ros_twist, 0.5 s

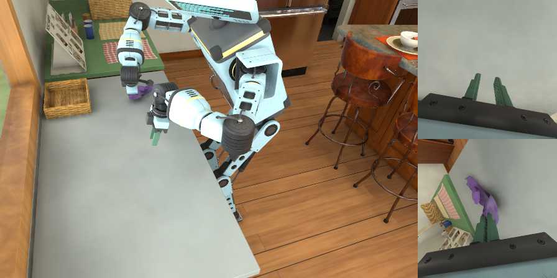R 464 -171 908, -11 -67 -74, 12 73 -67, 3. L 454 266 941, 26 -1 -97, 3 100 0, 30. Base. Camera 596 1180 1741, -28 -70 -65, -94 33 5

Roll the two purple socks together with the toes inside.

right_twist: {linear: {x: 0.007, y: 0.082, z: -0.081}, angular: {x: -0.17, y: 0.02, z: 0.15}}
right_gripper: {position: 0.000}
left_twist: {linear: {x: 0.000, y: 0.000, z: 0.000}, angular: {x: 0.00, y: 0.00, z: 0.00}}
left_gripper: {position: 0.030}
cmd_vel: {linear: {x: 0.000, y: 0.000}, angular: {z: 0.000}}
